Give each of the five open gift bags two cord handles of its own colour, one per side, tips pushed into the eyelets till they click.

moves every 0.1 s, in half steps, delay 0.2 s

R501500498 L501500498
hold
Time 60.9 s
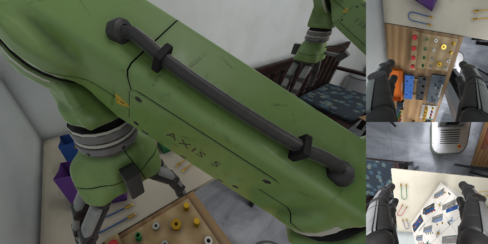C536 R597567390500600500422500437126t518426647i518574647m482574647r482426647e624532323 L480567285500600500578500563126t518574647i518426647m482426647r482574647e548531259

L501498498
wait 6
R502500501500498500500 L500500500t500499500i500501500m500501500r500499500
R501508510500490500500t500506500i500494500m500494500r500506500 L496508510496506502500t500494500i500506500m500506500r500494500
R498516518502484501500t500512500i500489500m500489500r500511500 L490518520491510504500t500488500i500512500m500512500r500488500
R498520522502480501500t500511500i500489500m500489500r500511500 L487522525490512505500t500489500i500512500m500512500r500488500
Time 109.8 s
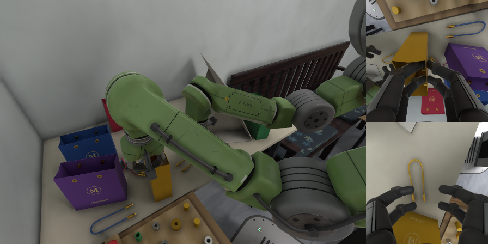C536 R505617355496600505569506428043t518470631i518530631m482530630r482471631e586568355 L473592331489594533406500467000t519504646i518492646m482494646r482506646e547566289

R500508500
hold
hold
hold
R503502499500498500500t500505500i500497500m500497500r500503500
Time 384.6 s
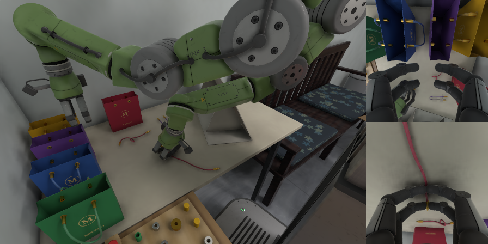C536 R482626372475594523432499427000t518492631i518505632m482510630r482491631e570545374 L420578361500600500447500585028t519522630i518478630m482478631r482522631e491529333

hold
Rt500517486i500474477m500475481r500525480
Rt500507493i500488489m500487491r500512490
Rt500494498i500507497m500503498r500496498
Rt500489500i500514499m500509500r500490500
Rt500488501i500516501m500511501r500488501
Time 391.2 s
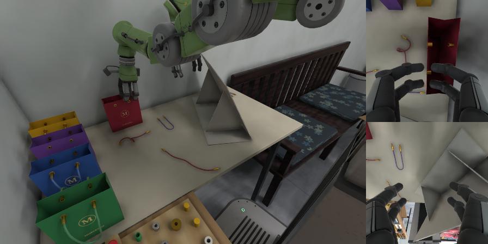C536 R504571443520595476576501565093t518444647i518552647m482552646r482446647e557506416 L439593419485598490448501586011t519514631i518487630m482488631r482513631e497525364

Rt500508500i500488500m500488500r500512500 Lt500496500i500505500m500505500r500495500
Rt500508500i500488500m500488500r500512500 Lt500496500i500505500m500505500r500495500
Rt500509500i500488500m500488500r500512500 Lt500496500i500499500m500500499r500500499
Rt500509500i500488500m500488500r500512500 L502498497t500500499i500501499m500502498r500498498
Rt500511500i500495500m500495500r500511500 Lt500497497i500507496m500508495r500492495
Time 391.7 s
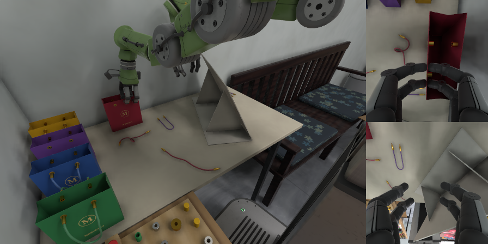C536 R504571443520595476576501565062t518456647i518534647m482533647r482464647e557506416 L439595419485598491448500586000t519509631i518493631m482493632r482508632e497525364

Rt500512500i500495500m500495500r500506500 L501490498t500494495i500513492m500513492r500487492
Rt500512500i500497500r500504500 L501474498t500492495i500514491m500515491r500485491
Rt500501500i500495499m500496499r500504499 L511460498500506500500
Rt500505499i500488497m500488497r500512497 L525450494500516500500
Rt500504500i500499500m500500501r500501500 L549456493500532500500
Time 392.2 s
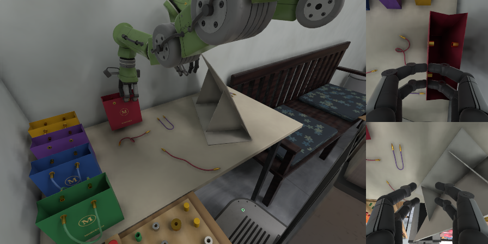C536 R504571443520595476576501565035t518473647i518524647m482524647r482476647e557506416 L439592419485598491449500586000t519508630i518494630m482494630r482507630e497525364

Rt500507499i500495499m500495499r500506499 L577478490500552500500
Rt500502500i500505501m500505501r500495501 L596496487500564500500
Ri500504501 L600502488498568499500
Rr500495501 L600502488498570499500
L600504488498570499500
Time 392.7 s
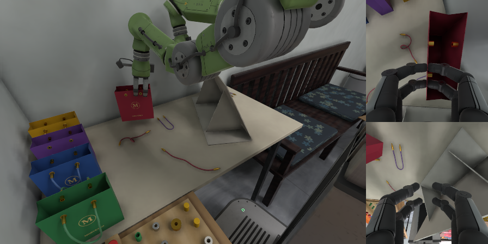C536 R504571443520595476576501565025t518478646i518520646m482520646r482481646e557506416 L456586417482598498488499599000t519508630i518494630m482494631r482507631e508533355

L600504488500570500500
L599502489500568500500
L597504488498568499500
L597506488498568499500
L579518491501554498500
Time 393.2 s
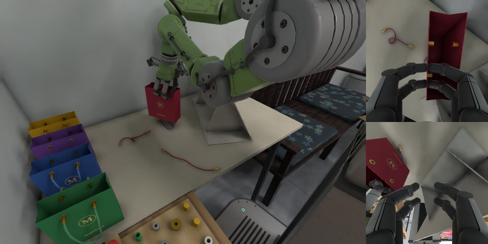C536 R504571443520595476576501565029t518477646i518522646m482522646r482478647e557506416 L482586414484598509550500587000t519508630i518494630m482494630r482507631e523540341

L546536494501532498500
L521542497499516497500
L508534498
L503520499500500500500
L501508498
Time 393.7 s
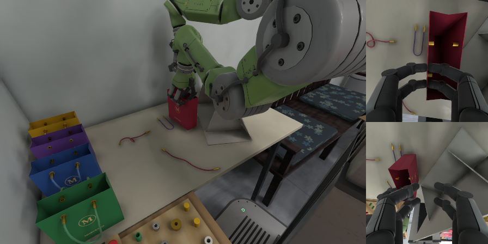C536 R504571443520595476576501565029t518477646i518522646m482522646r482478647e557506416 L497594413489598513577500564000t519508630i518494630m482494630r482507631e529543332

hold
hold
hold
hold
Lt500495497i500510494m500511493r500488493
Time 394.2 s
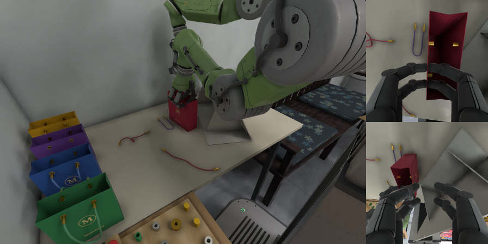C536 R504571443520595476576501565029t518477646i518522646m482522646r482478647e557506416 L497596413488598513577500564000t519508630i518494630m482494630r482507631e529544332

Lt500498499i500504498m500504498r500496498
Lt500501500i500499500m500499500r500501500
hold
Lt500502500i500498500m500498500r500502500
Lt500502500i500498500m500498500r500502500
Lt500506500i500493500m500492500r500506500
Lt500511500i500488500m500488500r500511500
Lt500515501i500484501m500484500r500515500
Lt500515501i500484501m500484500r500515500
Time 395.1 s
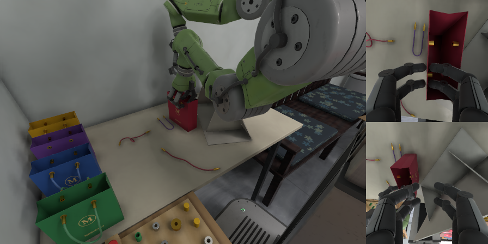C536 R504571443520595476576501565029t518477646i518522646m482522646r482478647e557506416 L497596413488598513577500564008t519513630i518489630m482488631r482512631e529544332

Lt499509500i500489500m500489500
hold
hold
hold
hold
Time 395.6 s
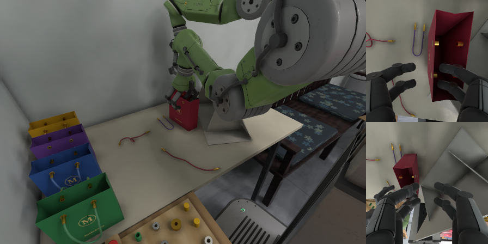C536 R504571443520595476576501565029t518477646i518522646m482522646r482478647e557506416 L497596413488598513577500564042t518530630i518471631m482471631r482529631e529544332

hold
L501496498
L501478498
L501460498500498500500
L498446492500486500500
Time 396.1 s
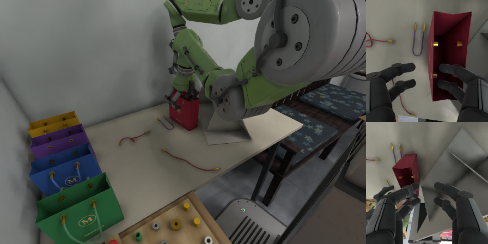C536 R504571443520595476576501565029t518477646i518522646m482522646r482478647e557506416 L497595412488598513577500564043t518530630i518471631m482470631r482529631e529544332

L494444484498468499500
L488468474498444496500
L484496466498428496500
L482512460498420496500
L483516463498418496500
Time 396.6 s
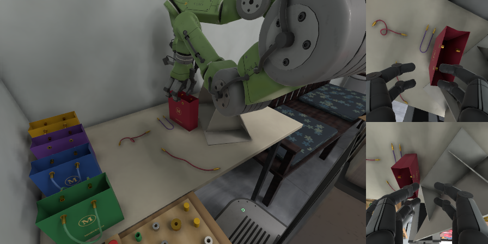C536 R504571443520595476576501565029t518477646i518522646m482522646r482478647e557506416 L494585408487599509554500584043t518530630i518471631m482470631r482529631e529541332

L486518465499418494500
L488518466499418494500
L492520469500418496500
R502500497 L494522472500418496500
R498506492 L496524473500418496500
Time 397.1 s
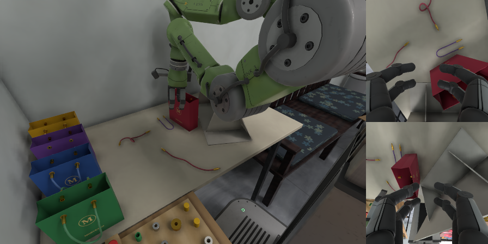C536 R504571443520595476576501565029t518477646i518522646m482522646r482478647e557506416 L490589399489599498480500598043t518530630i518471631m482470631r482529631e528543331

R492514483 L497524475502418497500
R484522476501502498500 L498526473504418498500
R482530469 L498528470503418499500
R479532466 L497532467503418499500
R481530467 L495532466504418498500
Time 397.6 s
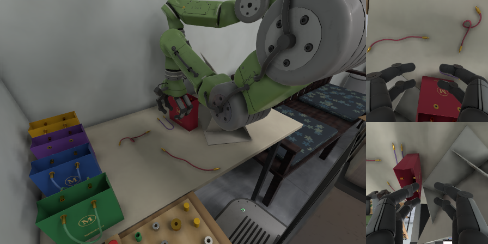C536 R502575440520595476577500564029t518477646i518522646m482522646r482478647e555508415 L489596392496600494418500557043t518530630i518471631m482470631r482529631e528546329

R484524473 L493534462506418499500
R490518482 L491536459504418500500
R496510488 L488540455503418502500
L487542454503418502500
L487546454503418502500
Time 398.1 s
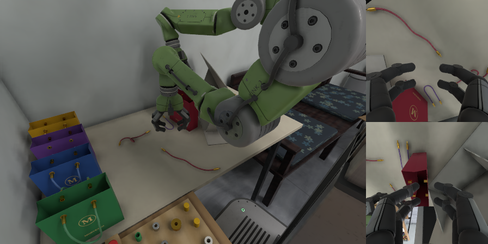C536 R497582433521595476577500564029t518477646i518522646m482522646r482477647e552512412 L487606382501600497401500484043t518530630i518471631m482470631r482529631e531551322

L488552455503424502500
L493548467503446502500
L497540482501470503500
L500522493499486502500
L501508498
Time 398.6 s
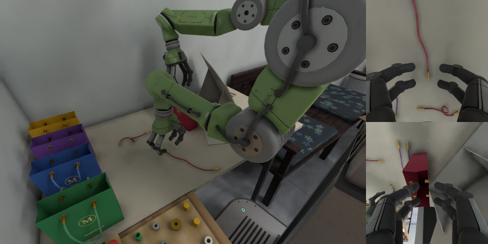C536 R497582433520595476577500564029t518477646i518522646m482522646r482477647e552512412 L483619372501600500429500429043t518530630i518471631m482470631r482529631e536553315

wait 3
L503498499
hold
hold
R504504500t500502500i500498500m500498500r500503500 L499502502t500496500i500503500m500503500r500497500
R505512503502498501500t500504500i500495500m500496500r500505500 L498508503502498501500t500493500i500505500m500505500r500495500
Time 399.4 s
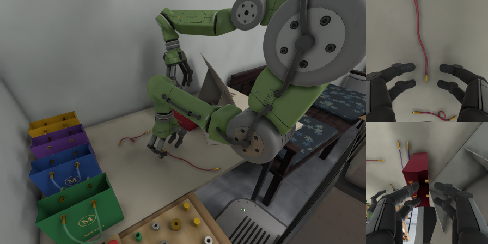C536 R497582433520595476577500564029t518477646i518522646m482522646r482477647e552512412 L483621371500600499432500427043t518530630i518471631m482470631r482529631e536553315

R505522503502496501500r500505500 L498514503502496501500i500505500m500505500r500495500
R503528502t500504500i500495500m500496500r500505500 L498518503i500505500m500505500r500495500
R504528500500498500500t500504500i500495500m500496500r500505500 L498520503500498500500i500505500m500505500r500495500
R503526499i500495500m500496500r500505500 L501518503i500505500m500505500r500495500
R503522499t500504500i500495500m500496500r500505500 L502514501t500498500i500505500m500505500r500495500
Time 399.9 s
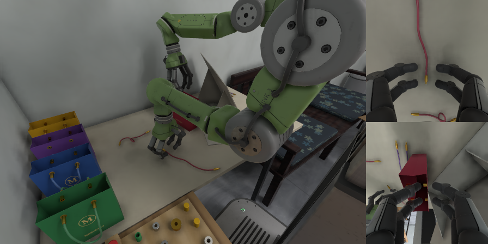C536 R497587433521595477575500566020t518482646i518518646m482519646r482483647e552514412 L482624372500600500433500425031t518523630i518476630m482476631r482524631e535554316

R503516499t500504500i500495500m500496500r500505500 L503512499502500501500t500497500i500505500m500505500r500495500
R503508499i500495500m500496500r500505500 L503510499t500496500i500505500m500505500r500495500
Rt500504500i500495500m500496500r500505500 L501506498t500496500i500505500m500505500r500495500
Rt500504500i500495500m500496500r500505500 Lt500496500i500505500m500505500r500495500
Rt500504501i500495500m500496501r500505500 Lt500496500i500505500m500505500r500495500
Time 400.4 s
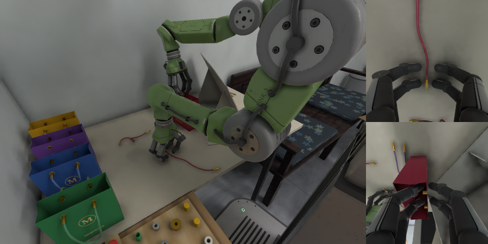C536 R497592433521595477575500566007t518488646i518511647m482513646r482490647e551516412 L482628373500600500434500425020t518520630i518483630m482483631r482517631e535554316

Rt500504501i500499500m500496501r500501500 L503502499t500496500i500505500m500505500r500495500
R503500499t500504500i500500499m500495500 Lt500496500i500505500m500505500r500495500
R503502499t500503498i500493497m500495497r500507497 Lt500496500i500504500m500505500r500495500
Rt500508495i500483492m500486492r500517492 Lt500496500i500504500m500499500r500501500
R503502499t500514492i500476488m500479488r500524487 Lt500496501i500505501m500499500r500501500
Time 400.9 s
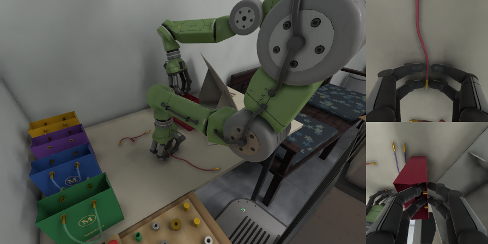C536 R497592433521595477575500566000t518493647i518508647m482508648r482492647e551516412 L482628373500600501434500425007t518513630i518491630m482490631r482510631e534554316

Rt500515492i500476487m500478488r500524486 Lt500496501
Ri500477488r500524487 Lt500496500i500505500
Rr500523487 Lt500495500i500506500
Lt500496497i500506496m500505497r500495497
Lt500489492i500517488m500517490r500484490
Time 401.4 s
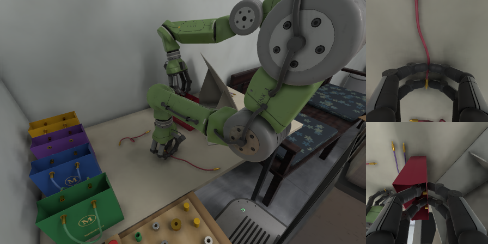C536 R498592433521595477575500566000t518494646i518506646m482507646r482495646e551516412 L482628373500600501434500425000t518509631i518494631m482489631r482511631e534554317

Lt500484487i500524480m500523484r500478484
L504502498
L503488499m500522484r500477484
L497472501500504500500t501483487i500524480r500477483
L476452516494518501500i500525480m500523483r500476483
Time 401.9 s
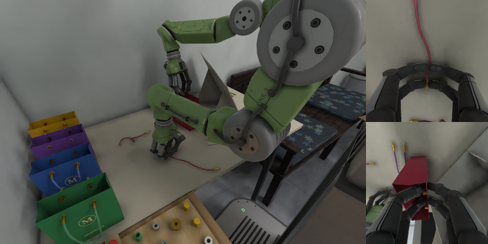C536 R497592433521595477575500566000t518493646i518506646m482507646r482495646e551516412 L482628373500600500434500425000t518509631i518495631m482491630r482509630e534554317

L453442529489536502500i500526479m500524482r500476482
L428438547482556505500t500482486i500526478m500525481r500475481
L410440556480570509500i500527477m500525480r500474480
L405438563481576512500t500481485i500527476m500526479
L411438562484578514500i500528475m500527479r500473479
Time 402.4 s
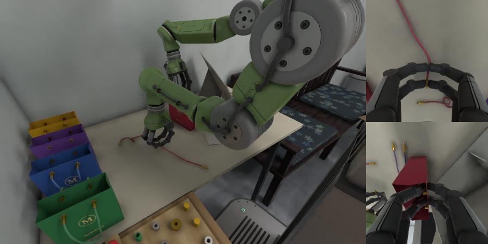C536 R497592433521595477575500566000t518493646i518506646m482507646r482495646e551516412 L473617378497600494417494444000t519508631i518495631m482491630r482509630e527552325

L417438564491580514500
L428438565497584512500
L467446567502586508500t500480484m500527478r500473478
L515460566508584503500
L567480554510572495500
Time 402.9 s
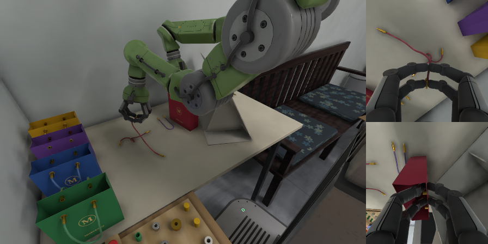C536 R497592434521595477575500566000t518493646i518506646m482507646r482495646e551516412 L448600395479597491403481515000t519508631i518495631m482491630r482509630e512544342

L603494544509558489500
L616504538507546488500
L610506536505536489500i500529475
L581504530503520492500
L549500524500508496500
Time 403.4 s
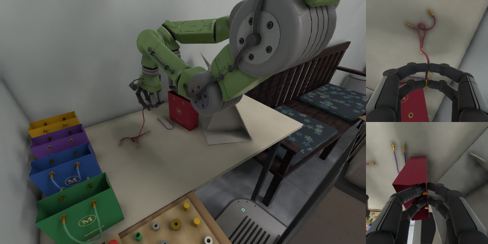C536 R497592433521595477575500566000t518493646i518506646m482507646r482495646e551516412 L466595410484598511428481567000t519508631i518495631m482491630r482509630e519545340

L520500513
L505500503501500498500
hold
hold
hold
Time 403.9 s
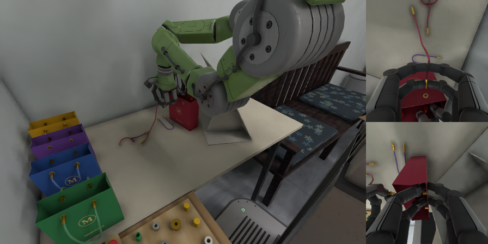C536 R497592434521595477575500566000t518493646i518506646m482507646r482495646e551516412 L478596416489599513435483574000t519508631i518495631m482491630r482509630e522546341

hold
hold
hold
hold
hold
hold
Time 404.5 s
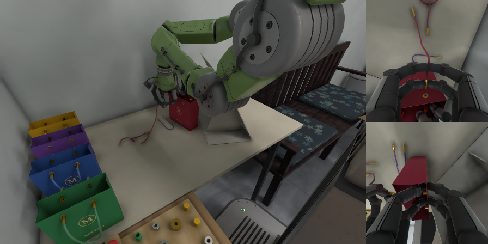C536 R497592434521595477575500566000t518493646i518506646m482507646r482495646e551516412 L478596416489599513435483574000t519508631i518495631m482491630r482509630e521546341

L508498503t500478481i500531470m500530474r500470474
L511498505t500477479i500533467m500532471r500468471
L516498508500498500500
L520498510
L517498511499498502500
L514500509t499476480i500533467
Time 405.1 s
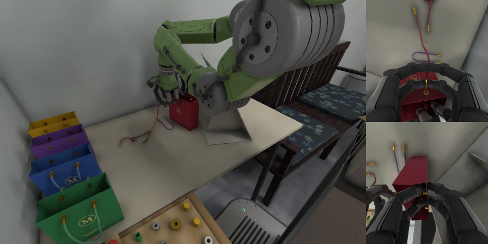C536 R497592434521595477575500566000t518493646i518506646m482507646r482495646e551516412 L480596417489599513434483573000t519508631i518495631m482491630r482509630e522546341

L514500509
L515498510
L516498512t501477479
L518498513
L516498512
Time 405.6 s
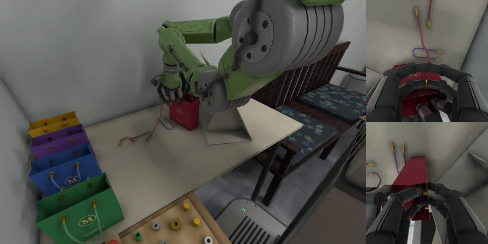C536 R498592434521595477575499566000t518494646i518506646m482507646r482495646e552516412 L483596420488599512434483573000t517507631i518495631m482491630r482509630e523545342

Ri500477488r500521489 L516498512i500533466
hold
Ri500476487r500518490
Ri500475487r500520488 L510502506
Lr500467471
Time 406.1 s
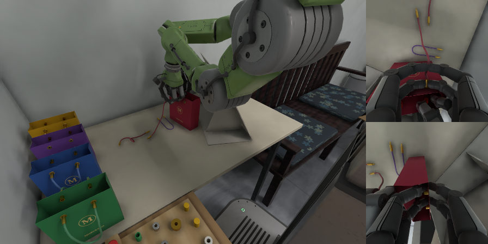C536 R498592435521595478575499566000t518495645i518508647m482510647r482498646e552516413 L484595421488598512433483573000t518507631i518495631m482491630r482509630e523545344

hold
Li500533467m500532472r500468472
L506502502t500478481i500532469m500531474r500469474
L503502499t500479482i500531471m500530475r500470475
L499502497m500529476
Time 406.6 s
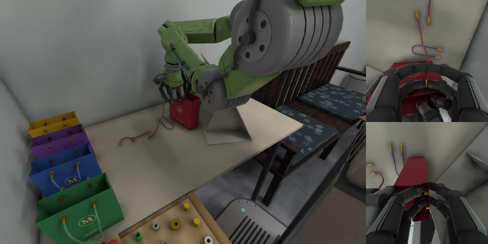C536 R498592435521595478575499566000t518495645i518508647m482510647r482498646e552516413 L484595421488598512434483573000t518507631i518495631m482491630r482509630e523545344

L497502493i500530472r500471476
Lt501480483m500529477
Li500530473r500471477
Lm500528477r500472477
Rm500478489r500522487
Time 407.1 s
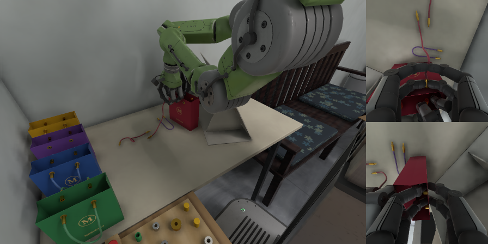C536 R498592434521595477575499566000t518495645i518507647m482508646r482496646e551516412 L483596420488599512434483573000t518507632i518496632m482491630r482509630e523545343

Rt500511495i500481491m500482492r500518490 Li500529473
Rt500504498i500492497m500493497r500507497 Lt500488489i500520482m500520485r500480485
Rt500499500i500501500m500501500r500499500 Lt500505497i500497494m500500496r500500496
Rr500499500 Lt501520499i500478499m500482500r500518500
Rt500499500i500501500m500501500r500499500 Lt501522501i500474500m500478501r500522501
Rt500498500i500502500m500502500r500498500 Lt500517501m500480502r500523502
Rt500495500i500506500m500505500r500494500 Lt500506500i500490500m500491500r500516500
Rt500491500i500509499m500508499r500489499 Li500497500m500498500r500507500
Ri500507500m500505500r500491500 Lr500498500
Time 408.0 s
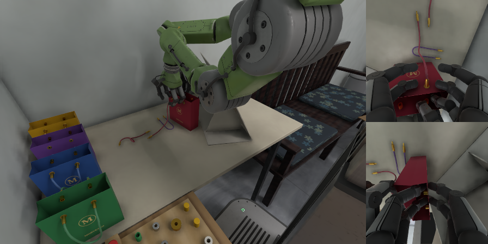C536 R497592434521595477575500566001t518492646i518510647m482511647r482494647e551516412 L484596420488599512434483573040t519529631i518473631m482473631r482528631e523545343

Lt500499500r500495500
Ri500501500
Rt500500501
Rr500499500
Lr500499500
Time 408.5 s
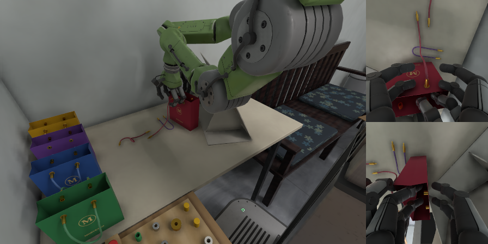C536 R497592434521595477575500566018t518483646i518517647m482517647r482484646e551516412 L484596420488599512434483573043t519530631i518470631m482470630r482531630e523545343

hold
hold
L501496498
R503488499 L496482491502498501500
R504474498 L491468480501492498500
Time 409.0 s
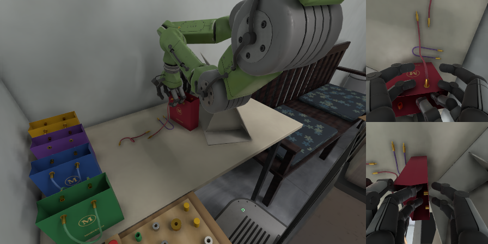C536 R497592434521595477575500566017t518484647i518517647m482517647r482483646e551516412 L484596420488599512434483573043t519529631i518470631m482470630r482530630e523545343

R514468485 L476470463502468497500
R525468471 L459484448503438492500
R538478458499500502500 L453502444505422492500
R544492452 L454512449505416492500
R540512459 L460518455507416493500
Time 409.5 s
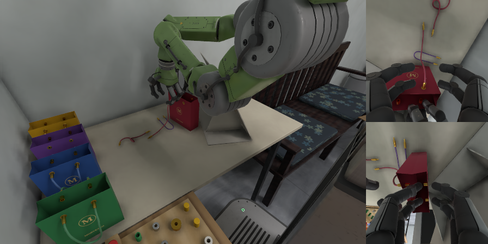C536 R500587431520595477575500566017t518484647i518517647m482517647r482483646e555517409 L478591413488599511418484555043t519529631i518470631m482470630r482530630e522545340

R528526470 L465518461506416494500
R515530484 L473518471505414496500
R506526494 L481516478505414496500
R502514501 L489516484505414496500
L495514490505414496500
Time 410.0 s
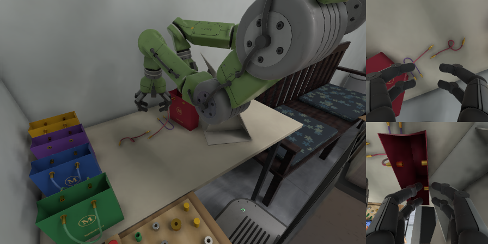C536 R508590422520595477575501566017t518484647i518517647m482517647r482483646e565523403 L467595402488599508403489479043t519529631i518470631m482470630r482530630e520547336

R503500499 L500514496505412496500
L504516498505412496500
L504520500503414495500
L502522501506414494500
L500526500506414494500
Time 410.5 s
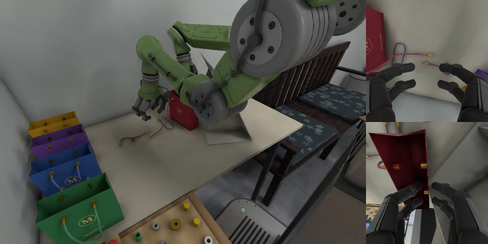C536 R508592422520595477575500566017t518484647i518517647m482517647r482483646e565524403 L466600399488599502448495415043t519529631i518470631m482470630r482530630e519548337

L500530500506412494500
L499532502508414495500
L500536500510414495500
L500540500512414496500
L498544499511416498500
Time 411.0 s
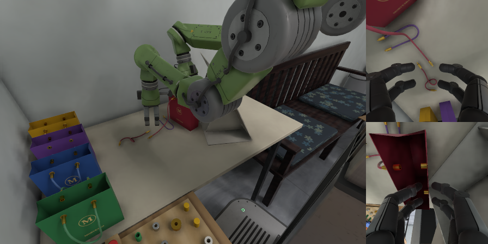C536 R508592422520595477575501566017t518484647i518517647m482517647r482483646e565524403 L465608400493600499525501403043t519529631i518470631m482470630r482530630e517548339

L498546499508436498500
L500542500506460502500
L502526501503480502500
hold
hold
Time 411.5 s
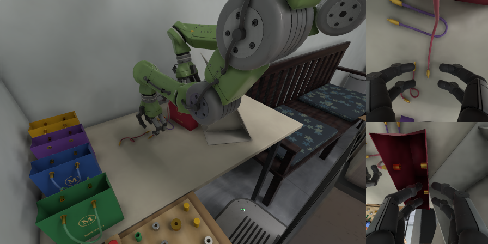C536 R508592422520595477575501566017t518484647i518517647m482517647r482483646e565524403 L465620400495600503578506438043t519529631i518470631m482470630r482530630e517549338

hold
hold
Rt500506500i500495500m500495500r500505500 L501504498500502500500t500495500i500505500m500505500r500495500
L504508498500504500500
Rt500506500i500495500m500495500r500505500 L504514498502506501500i500505500m500505500r500495500
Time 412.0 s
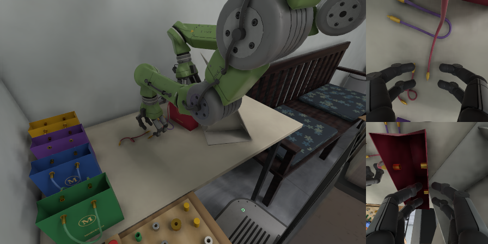C536 R508592422520595477575501566017t518484647i518517647m482517647r482483646e565524403 L465621400495600504580507440043t519529631i518470631m482471630r482529630e517550338

Rt500506500i500495500m500494500r500505500 L504518498502506501500t500498500i500505500m500505500r500495500
Rt500506500i500495500m500495500r500505500 L504520498500504500500t500498500i500505500m500505500r500495500
Rt500505500i500494500m500494500r500505500 L503518499t500498500i500505500m500505500r500495500
Rt500501500i500494500m500499500r500505500 L503514499t500497500i500505500m500505500r500495500
Rt500504498i500495498m500495498r500504499 L500510500t500497500i500505500m500505500r500495500
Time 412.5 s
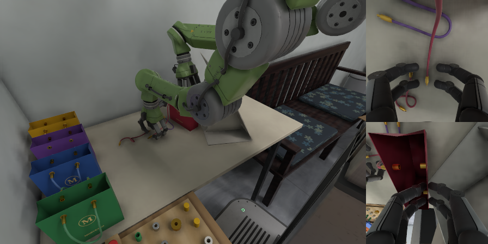C536 R508592422520595477575501566000t518493647i518510647m482510647r482491647e565524403 L465626400495600504577507437029t519523631i518478630m482479630r482521630e517550338

Rt500511495i500487493m500487494r500511494 L501508498t500496500i500505500m500505500r500495500
Rt500516491i500479488m500479489r500519489 L501508498t500496500i500505500m500505500r500495500
Rt500517491i500477487m500478488r500520488 Lt500496500i500505500m500505500r500495500
R501500498 Lt500497501i500505500m500505500r500496501
R500502500 Lt500497501i500505500m500505500r500496501
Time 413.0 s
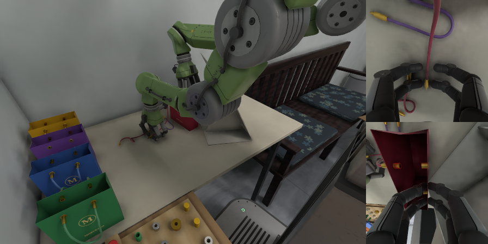C536 R508592422520595477575501566000t518495647i518508647m482507646r482494646e565524403 L465628400495600504577507436016t519518630i518486631m482486630r482514630e516550339

Lt500497501i500505500m500505500r500496501
Rr500519490 Lt500496501i500505500m500505500r500496501
Lt500496501i500505500m500499500r500501501
Lt500496500i500505500m500499499r500501500
Lt500496500i500505500
